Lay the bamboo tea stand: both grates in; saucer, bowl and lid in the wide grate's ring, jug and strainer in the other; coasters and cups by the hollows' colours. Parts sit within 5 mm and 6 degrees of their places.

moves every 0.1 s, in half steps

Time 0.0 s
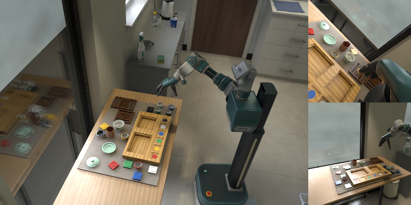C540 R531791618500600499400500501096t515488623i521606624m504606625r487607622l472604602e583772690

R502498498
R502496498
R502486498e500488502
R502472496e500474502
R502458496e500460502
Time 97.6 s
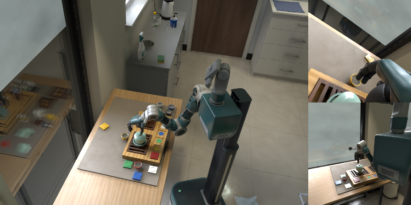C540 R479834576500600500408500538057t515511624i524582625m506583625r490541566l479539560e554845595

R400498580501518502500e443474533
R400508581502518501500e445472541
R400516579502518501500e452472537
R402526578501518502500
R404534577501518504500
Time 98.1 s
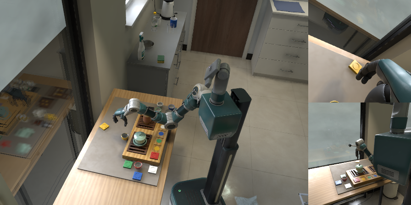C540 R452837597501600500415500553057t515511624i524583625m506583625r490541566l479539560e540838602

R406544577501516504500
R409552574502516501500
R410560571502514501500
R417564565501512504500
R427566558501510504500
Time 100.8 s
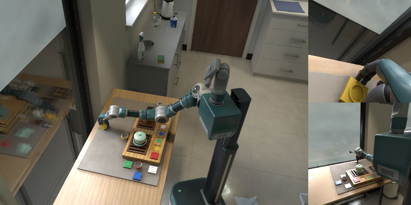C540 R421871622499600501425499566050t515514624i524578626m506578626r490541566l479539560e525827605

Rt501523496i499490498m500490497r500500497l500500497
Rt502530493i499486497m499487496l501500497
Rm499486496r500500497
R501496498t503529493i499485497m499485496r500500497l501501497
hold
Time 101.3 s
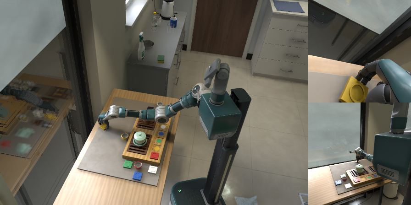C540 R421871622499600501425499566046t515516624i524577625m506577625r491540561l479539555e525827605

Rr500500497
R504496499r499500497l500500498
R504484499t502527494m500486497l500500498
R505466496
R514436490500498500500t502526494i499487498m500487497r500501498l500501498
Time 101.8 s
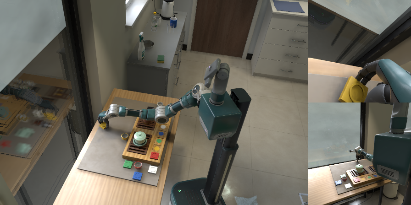C540 R422866621499600501425499566046t515516624i524577625m507577625r490540558l479540553e525827605

R528412482500496500500t502525494
R549398467500492500500t502524495m499488497l500501499
R569400451502488499500t502523495i498488498r500502499l500501499e527522507
R584410437502486499500e532526503
R592422428499486498500e532526495
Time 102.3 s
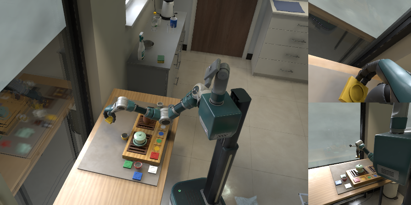C540 R437842610498600502419497559046t515516624i523577625m506577625r490543556l478542551e532832606

R596434421499486498500e532524487
R599444416499484498500t502525495i499487498
R601456411499484498500
R603464408499484498500
R605474408499484498500
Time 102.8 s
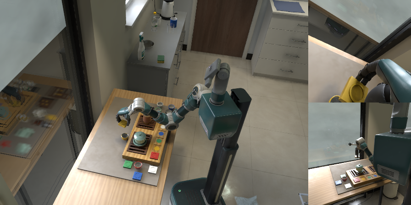C540 R463830588497600501412497547046t515516624i523577625m506577625r490543556l478542551e541839601

R606484405499482498500e539526454
R609496407499482496500e561534414
R609508409499484496500e585534397
R611524416499484498500e599530430
R613540428502484499500e600528494
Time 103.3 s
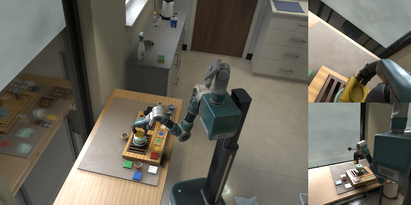C540 R491832565498600501406498533046t515516624i523577625m506577625r490543556l478542551e559847584

R612560454502486499500e610526543
R606578478499488498500e629518565
R593588505499490498500e639504579
R576584524499490498500e630488590
R550568529e587480592
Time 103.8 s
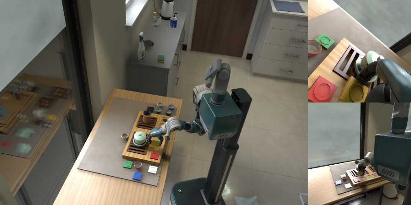C540 R515852565498600501403498523046t515516624i523577625m506577625r490543556l478542551e591849601

R530548525500496500500t501525494e542480582
R512526513500498500500e512488551
hold
Rt501526494m500487496
Ri499486498
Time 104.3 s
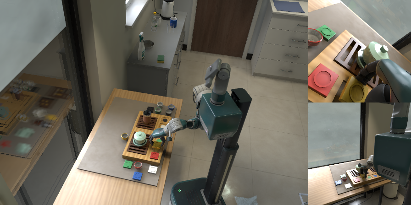C540 R517857567498600501402498522046t515516624i523577625m506577625r490543556l478542551e597847612

hold
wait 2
R499502498
hold
Rt501525495i499487498
hold
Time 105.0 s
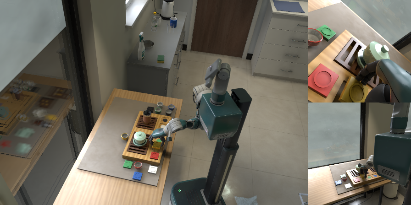C540 R516857567498600501402498522046t515516624i523577625m506577625r490543556l478542551e597847612

hold
R501510498505500503500t502524495i499488498m500488497
R503522495510498505500m500489497
R503524495t502524495
R501518498505500503500
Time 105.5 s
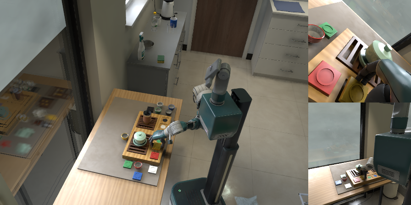C540 R517861567496600505402495521046t515516624i523577625m507577625r490543556l478542551e598846613

R502512499
R501508498
R501504498
R503502495
R503502497495500497500
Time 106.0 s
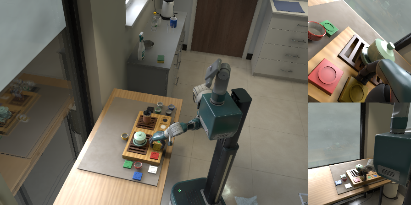C540 R517863567495600506403494522046t515516624i523577625m507577625r490543556l478542551e599846613

R502502499491500496500
R501502502493500496500
R498502501495498497500t503525495m499488497
R500500500
R500500500500500500500
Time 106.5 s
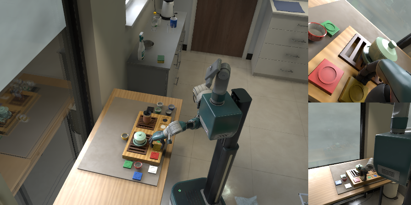C540 R517863567499600500402498521046t515516624i523577625m506577625r490543556l478542551e599845614

hold
hold
Rt501520497i500491499m500491498
Rt500507499i500497499m500497499
Rt500499500i500501500m500501500
Rt500499500m500501500
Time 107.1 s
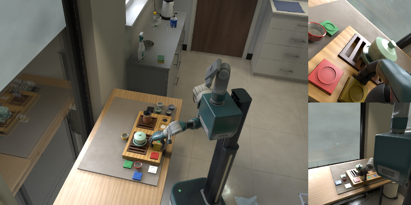C540 R516863567499600501402498521048t515515624i524578625m506578625r490543556l478542551e599846614

Rt500498500i500502500m500502500
Rt500498500i500502500m500502500
Rt500495500i500504500m500504500r500499501l500499501
Rr500497503
Ri500502500r500498506l501498505
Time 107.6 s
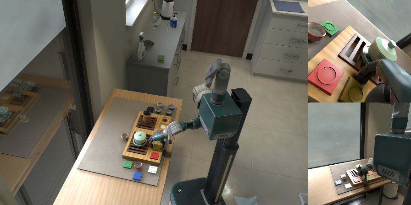C540 R516863567499600501402498521057t515511624i524582625m506582625r490541557l478541551e599846614

Rr500499504l501499504
Rr500500503
Rr500500502l500500502
R502498499r500500502
R502486499t499500500r500500502l500500502
R499472496t500501500r500500502l500500502
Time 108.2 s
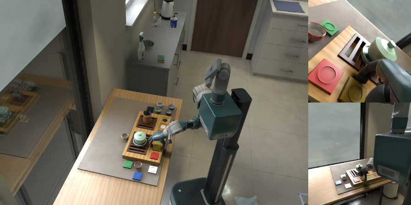C540 R517862567499600501402498521059t515509624i524583625m506583625r490540563l478540557e599846614

R493462483r500500502
R484460465r500500502l500500502
R466470433t500501500e430522431
R448484407e416518412
R438496391e418510401
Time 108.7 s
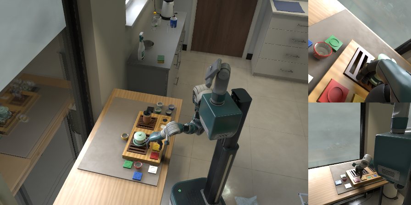C540 R510854555498600501402498521058t515510624i524583625m506583625r490540566l478540559e585850599

R434504386e424500401
R432508386e410490426
R433510388498500501500e391480452
R437514395e391474467
R445518408e402470472
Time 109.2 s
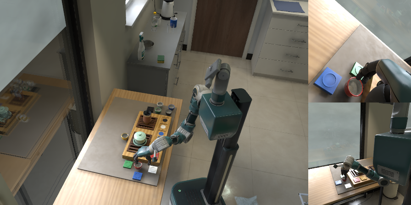C540 R492857526499600501402499522058t515510624i524583625m506583625r490540566l478540559e560847581

R462522434e432474486
R479526462e465486495
R494520485
hold
hold
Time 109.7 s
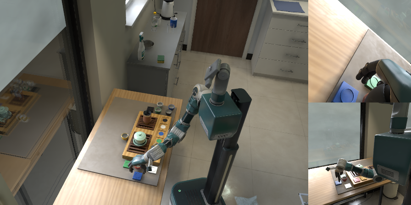C540 R486861516499600501402499522058t515510624i524583625m506583625r490540566l478540559e551843578

hold
R500514500
R500530500
R502538499500502500500
R502538499
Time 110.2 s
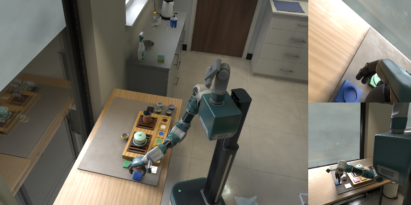C540 R486866516499600500403499522058t515510624i524583625m506583625r490540566l478540559e553844579

R502532499
R502522499
R502510499
hold
R502500499
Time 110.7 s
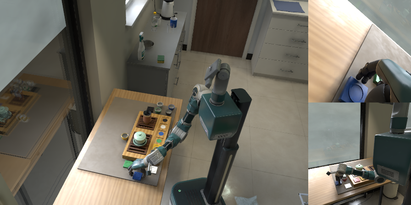C540 R486872516499600500403499523058t515510624i524583625m506583625r490540566l478540559e554845579

hold
Rt500503500i500497500m500497500
Rt500505500i500495500m500495500
Rt500505500i500495500m500495500
Rt500504500i500495500m500495500
Rt500499500i500499500m500499500
Rt501511499i500496500m500496499r500500499l501500499
Rt501522496i499491498m500491497r500500497l501500497
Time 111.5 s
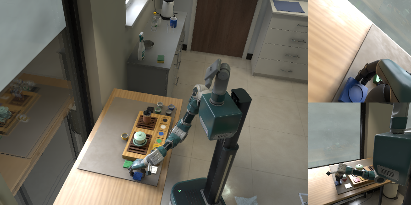C540 R486872516499600500403499523049t515514624i524578625m506578625r490540566l478540559e554845579

Rt502530493i499486497m500487496
Rr500500497
Rt502529493i499485497m499485496r500500497l500500498
Rl500500498
Rr500500497l500501498
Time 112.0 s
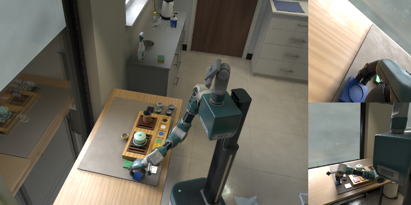C540 R486872516499600500403499523046t515516624i524577625m506577625r490540561l479540555e554845579

Rr500500497l501501498
Rt502528494i499486498m500486497l500501498
Rt502527494r500501498l500501498
Rt502526494m500487497l500500498
Rt502525494i498487498r499501498l500501498
Rt502524495i498488498m499488497r499501499
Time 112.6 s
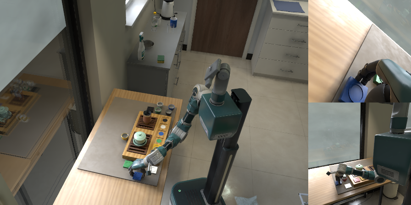C540 R486872516499600500403499523046t515516624i524577625m507577625r490541557l479541552e554845579

Rt502523495
Rr500502499
Rm500489497
R502498499t502524495m500488497
R502490499e496490501
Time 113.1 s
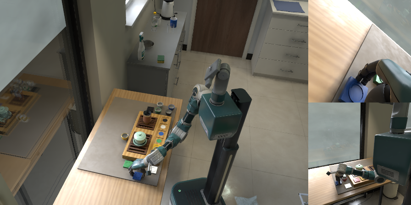C540 R486871516499600500403499523046t515516624i523577625m506577625r490543556l478542551e554845579

R501476498e496476501
R501460498e496462499
R502448499e498456499
R502446499e498454499
R502450499e498454499
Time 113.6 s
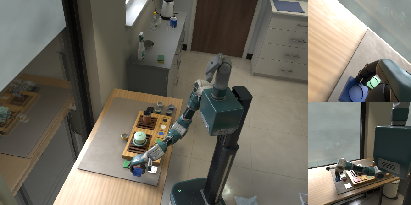C540 R486860516499600500403499523046t515516624i523577625m506577625r490543556l478542551e553835580

R501454498e499456498
R502456499e499456498
R502456499t501525495e500456500
R502456499e500456500
R502464499e500456500
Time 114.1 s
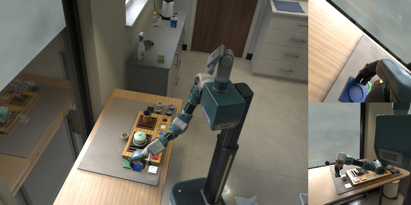C540 R486848516499600500403499523046t515516624i523577625m506577625r490543556l478542551e553824579

R502478499e501464502
hold
hold
hold
hold
hold
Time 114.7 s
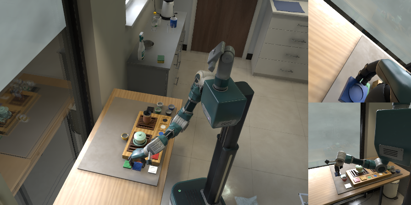C540 R486847516499600500403499523046t515516624i523577625m506577625r490543556l478542551e554820580

R509492508
R515488523
R528486548
R539486572
R550488596
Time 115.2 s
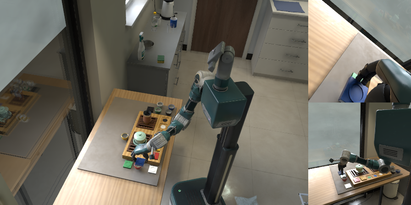C540 R491844526499600500403499523046t515516624i523577625m506577625r490543556l478542551e558822588

R556494609
R560500614e555500613
R560502614e559490618
R558506615e564478621
R560510614e570466621
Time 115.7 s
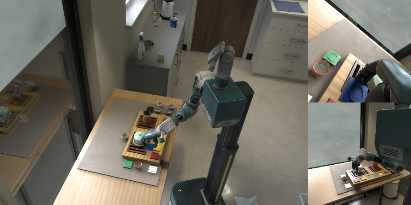C540 R505844556499600500403499522046t515516624i523577625m506577625r490543556l478542551e573821618

R558512615e573450625
R556514615e572432627
R554518616e567412626
R551522614502500501500e561396620
R545526606
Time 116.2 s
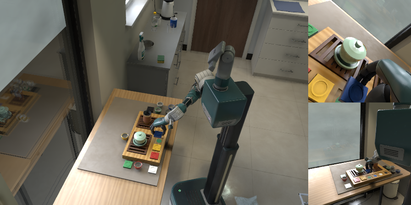C540 R519849586499600500403498522046t515516624i523577625m506577625r490543556l478542551e591801650

R537532591
R524536562
R512534534
R503522512
hold
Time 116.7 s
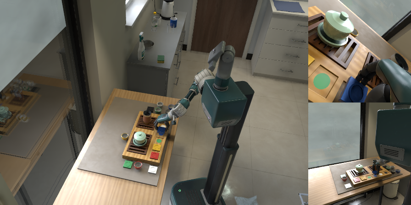C540 R525857601498600501402498522046t515516624i523577625m506577625r490543556l478542551e598787661

hold
hold
R500512500505498503500
R500524500509498504500
R501526498509500504500
